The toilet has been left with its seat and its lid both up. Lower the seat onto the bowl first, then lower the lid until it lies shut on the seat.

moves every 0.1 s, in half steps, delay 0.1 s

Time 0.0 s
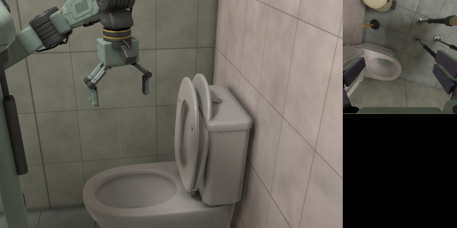C525 R470585462500600501411501454120e414557524

hold
R503500506500496498500
R506502515499492496492
R512506531499484492500
R518510546499476490489
R522512560496468486500
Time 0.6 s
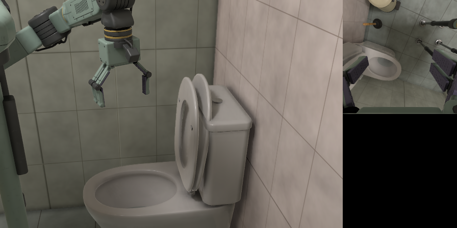C525 R473587468505600500417505444109e411557529

R524512563496464484491
R525512565498464484500
R527512569498464484490
R527512569496464484500
R527512569496462482490
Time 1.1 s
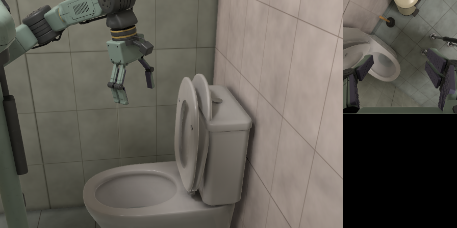C525 R480590486519598501441512421094e402559540

R527510567498464484500
R527510569498464484490e474512530
R525510567498464484500
R525512569498462482491
R525510567498464482500
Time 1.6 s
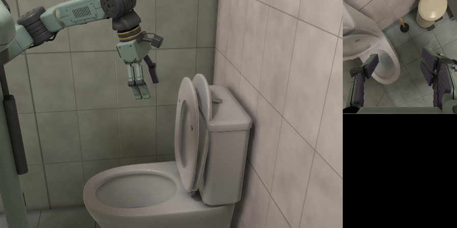C525 R486592503532594507472517406077e395561547

R527510569498464484491
R527510567498464484500
R527512569498462484490
R525510569498462482500
R525510569498464482490
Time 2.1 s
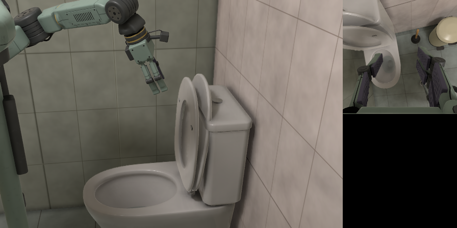C525 R493595521542589517507516401062e390563551

R525510567498464484500
R526510571496462484492
R525510569496464482500
R525510569498464482500
R525512569498464484500e504516503
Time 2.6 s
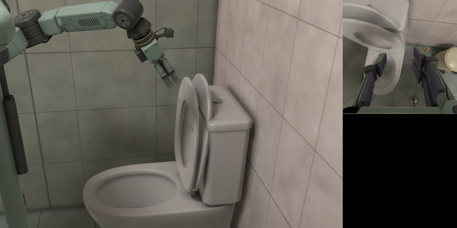C525 R500598539547583529540509409051e388565553

R525512567498464484500e508518501
R525512569498462484500
R523512568498464484500
R525512567498462482500
R525514569498462482500
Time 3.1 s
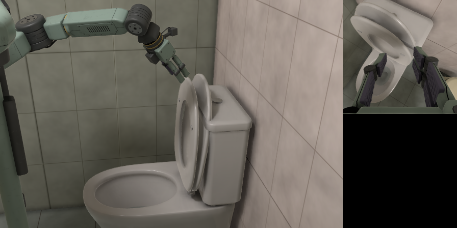C525 R506601555547578541566500424051e391568553

R525514567498464482500
R525514567498464484500
R525514567498464484500
R525516565498464484500
R523520568500462482500
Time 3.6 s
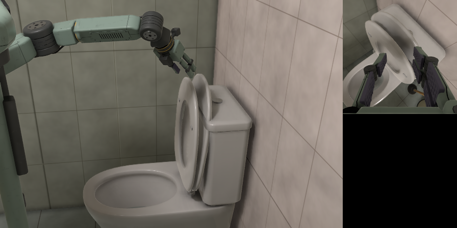C525 R513605574542573555587486453051e398573549

R525520567498462482500
R524520563498464484500
R524522559498466484500
R518520546500472488500
R512516533499480490500
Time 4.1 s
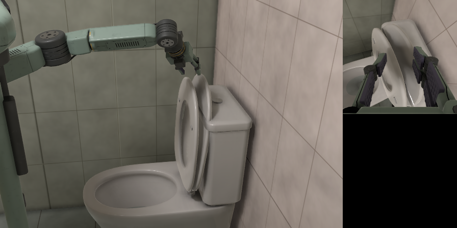C525 R519610590532569565594473482051e410579540

R508508517499490494500
hold
hold
hold
R500502500
R500514498
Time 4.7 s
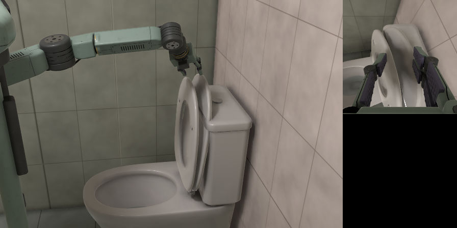C525 R520611592531568566594470486051e412580538

R499530496
R497548496
R492554497500500500493
R473544497501498496500
R457524496501498492492
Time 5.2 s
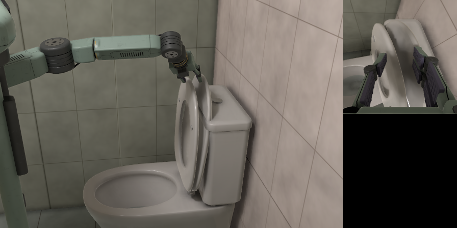C525 R519621591531568566594470486047e408584543

R434512492498496488500
R416510489494494487500
R402512489490494485500
R392518488484492482495
R388526489479494481500
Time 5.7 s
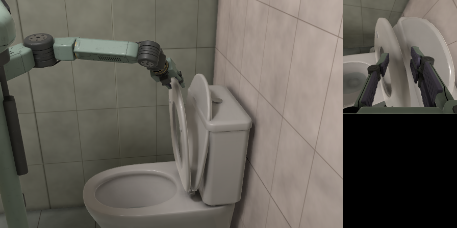C525 R499625589537566565590458491041e383584561

R388532489475496481496
R392538488472498484500
R390546490468500486500
R392554492468502486497
R396558493466506486500
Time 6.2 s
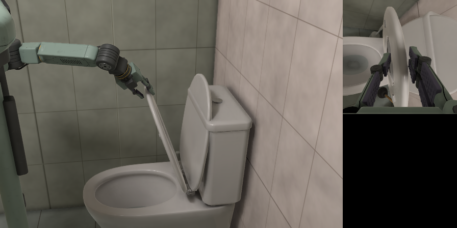C525 R471634585547573550582443504033e349596570

R398566493466510486500e362568490
R406568492466514488500e374564478
R412574487468518490500e381566467
R415580481470520490500e390566458
R420582478474520489500
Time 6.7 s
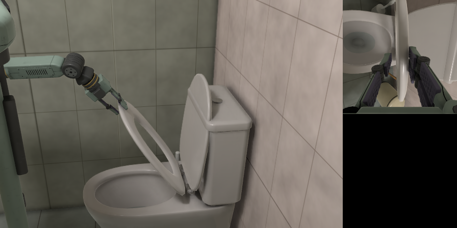C525 R446651583560577522577437512031e317613564

R424586476477522491503
R430588477481524492500
R431594479485524492507
R435596484491522491500
R440598488493518493504
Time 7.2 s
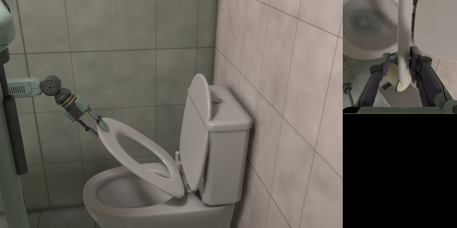C525 R427674577568573496573432509039e298629550

R448602491497516492500
R453606492501512492500
R461608493505508491500
R465612493507504491500
R471614494509502489500
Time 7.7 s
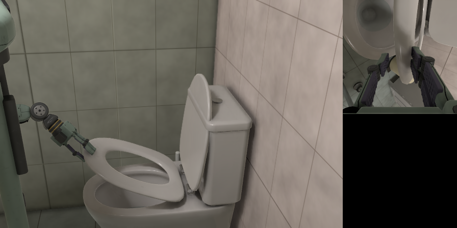C525 R415701575573567488568427501042e293645536

R477612495508500487500
R479604495506500487500
R479592497506500487500
R484572498505500489500
R490552497503500492500
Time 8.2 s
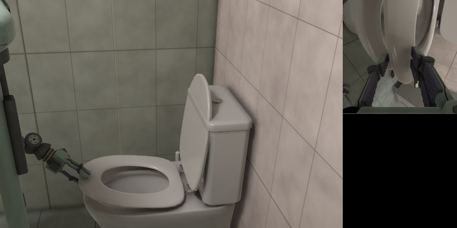C525 R409728573581558491558419496042e298660521

R494532499503500494500
R498520500501500496500
R500514500501500496500
R500510500
R500510500502500498500
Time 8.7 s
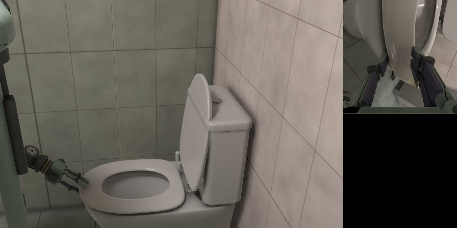C525 R408736573584554492554416495043e301665517

R500510500502500498500
R500510500
R500508502500500498500
hold
hold
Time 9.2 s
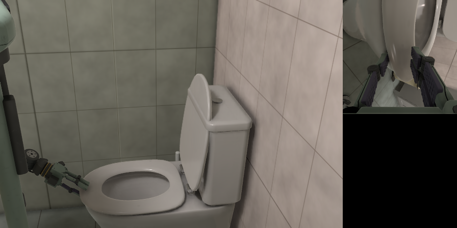C525 R408738573585552492552415495042e303666516

hold
R484496500500500500527
R470488502
R462462505e466486486
R470434502
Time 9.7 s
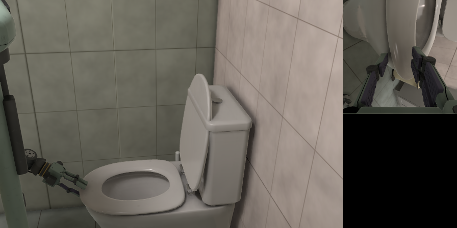C525 R404736573585552492552415495052e299665515

R492410503504498501500
R517396504506498503500
R539390505509498505500e466454535
R551394505511496505500e480454545
R561398506513496504500e491454554
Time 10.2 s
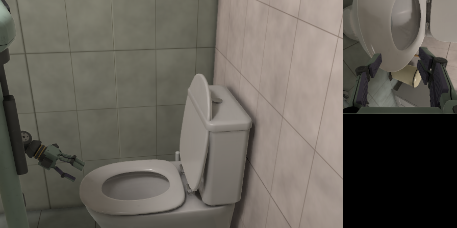C525 R406712575583555497555417491069e289654521

R566400508513494506500e504454560
R570404509513494508500e516462562
R572406509515494508500e530474559
R576410508515494506500e542484555
R578412508515492506500e554490555
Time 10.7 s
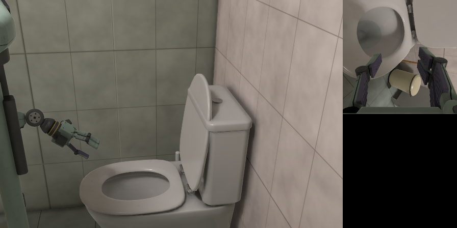C525 R424686577579561508561422483069e294645537

R580414510517492508500e566492558
R580416512519492510500
R582418511519492510500
R582420511517492510500
R584420511517492510500
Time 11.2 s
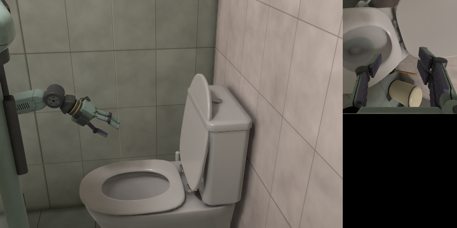C525 R445664579573564523568431476069e315640553

R586422513519492510500
R588424513519492508500e606440553
R590426512519494508500
R590428512519494510500
R590428512519492510500
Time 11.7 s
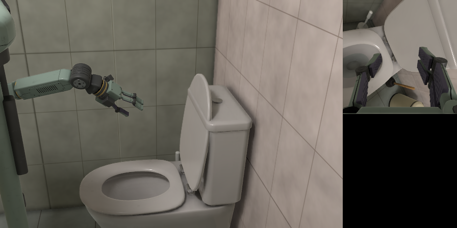C525 R468644582566565538575441471069e344624566

R592430512519492508500
R595432514519494508500
R597436514517494508500
R599438515517494508500
R601442517517494508500
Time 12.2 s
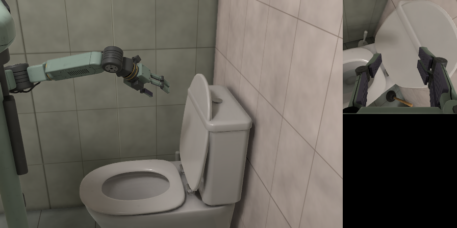C525 R493626585558563552582452467069e374607565

R603446519515494508500
R607452518515494506500
R607458518513496506500
R599470517511496505500
R595476518511496505500
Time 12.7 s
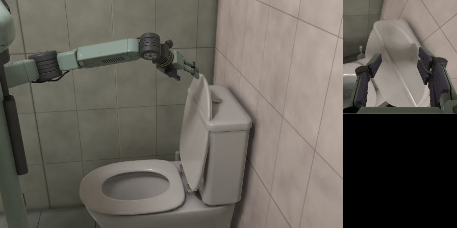C525 R521613589550560562586462467069e404593548

R573488515508498503500
R552494513506500501500
R526502511504500499500
R509502507
hold
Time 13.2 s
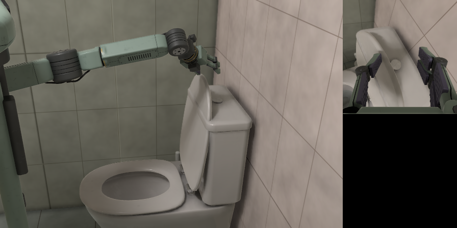C525 R535610591548558565588465467069e418588531

hold
hold
hold
R498502502
R499504504
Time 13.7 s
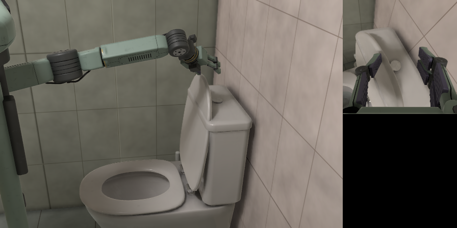C525 R535610592548558566587465466069e418588532

hold
hold
hold
R498514498
R496532499
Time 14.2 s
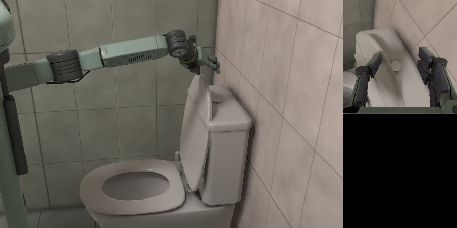C525 R535611592548558566587465466069e418589532

R494550501
R488552502500500500488
R472536500501498496500
R451518496501496492484
R431502495498494488500
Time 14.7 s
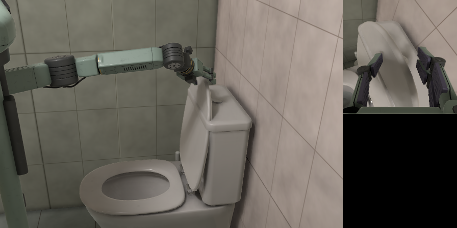C525 R529621592549556567587463467058e409596543

R414496491494494487489
R398500493490490485500
R386502495486488484491
R382508491482488484500
R380512492476490485493e387538547
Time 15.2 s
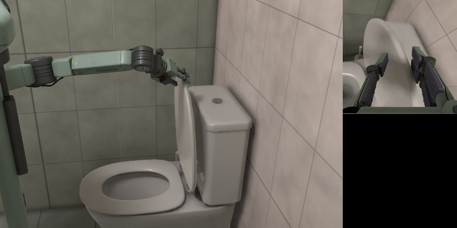C525 R503621589552555566583448478042e383604561

R382520491472492484500e386542537
R386524493470494486495
R388532491466498488500
R388540493464500489496
R388548495462504489500
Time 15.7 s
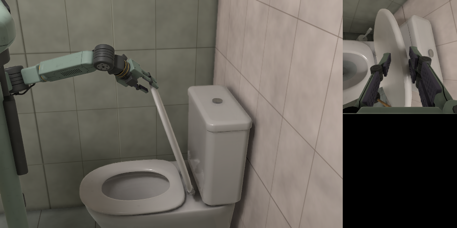C525 R474628586558563551575434497032e353618567

R390556494462508491500
R396562493463512493500
R402568491465514495500
R407574484467518494500
R410578477469520494500
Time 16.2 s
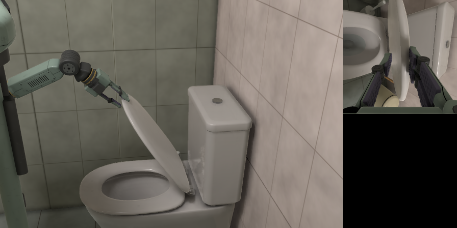C525 R447644583567570524570430510031e324637557

R418582476473522495500
R420584476477524497500
R422590478481524496500
R426592477485522496503
R433596483492520497500
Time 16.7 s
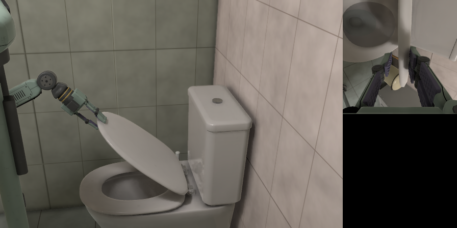C525 R427666577572569497569428509033e307652539

R436598488496518499506
R442604491499514496500
R449606493501510496503
R455610492503506496500
R461610493505504495500
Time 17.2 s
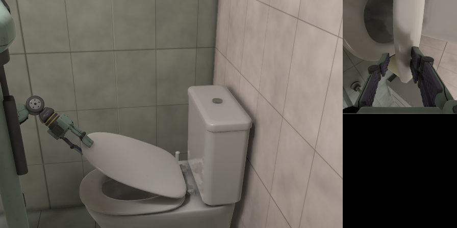C525 R413693575574566488566425502040e300662522

R467614492507502493500
R471612494507502491500
R473604495507500489500
R471594496507500489500
R477574497505500489500e518522465
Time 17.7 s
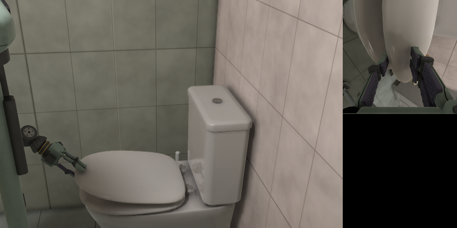C525 R405720573580559491559419497040e302670508

R486556498503500492500e519518475
R494534499503500494500
R496520501501500496500
R498512500
R498512500500500498500
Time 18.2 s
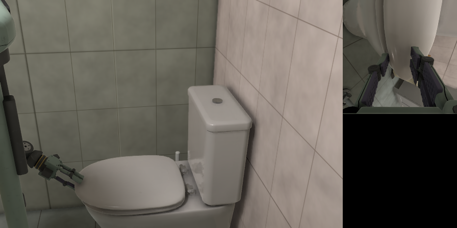C525 R403730573584554491554416495041e305673504

R498510500502500498500
R500510500502500498500
R500510500502500498500
R500508500
R500506500500500498500
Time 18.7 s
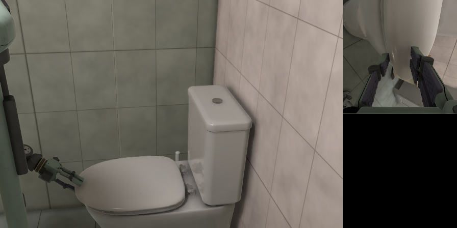C525 R402733573585553492552415495040e307674503

hold
hold
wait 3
R500500498
hold
hold
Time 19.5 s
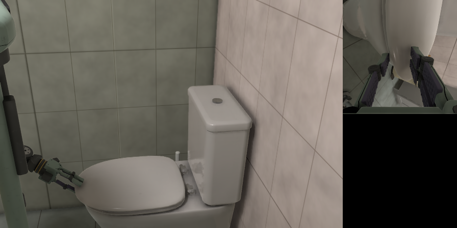C525 R403733573585552492552415495040e307674503

hold
R488498502500500500540
R476494503500500500540
R464480505500500500540
R458462503500500500540
R456444504500500500540e464484487
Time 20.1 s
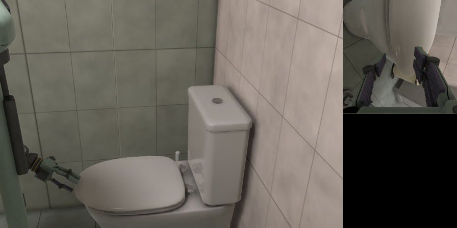C525 R396729573585552492552415495062e302672502

R462430503500500500540e464482489
R470424502500502500540e465480495
R476420501500502500540e467478498
R480420503
R484426502
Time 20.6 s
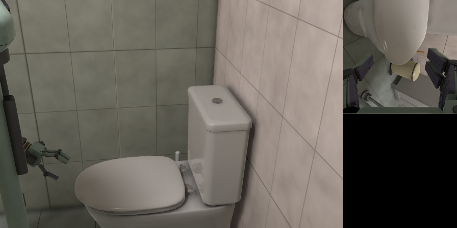C525 R388709574585553492552415494106e293666500

R488444502
R492460501
R496480501
hold
hold
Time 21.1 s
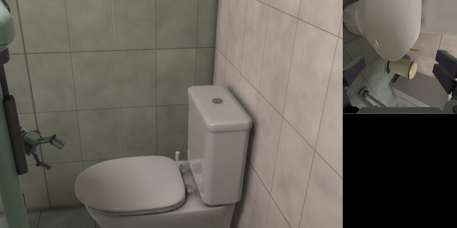C525 R386700574585553492552415494120e290664501

hold
hold
hold
hold
hold
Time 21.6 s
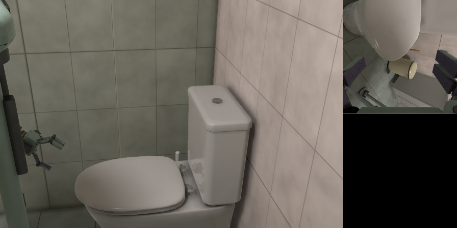C525 R386700574585552492552415494120e290664501

hold
hold
hold
hold
hold
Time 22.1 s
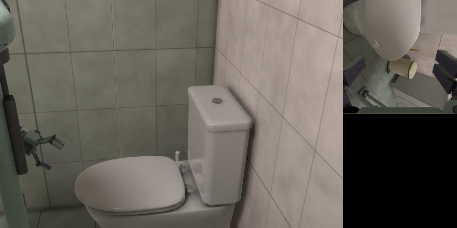C525 R386700574585552492552415494120e290664501

done
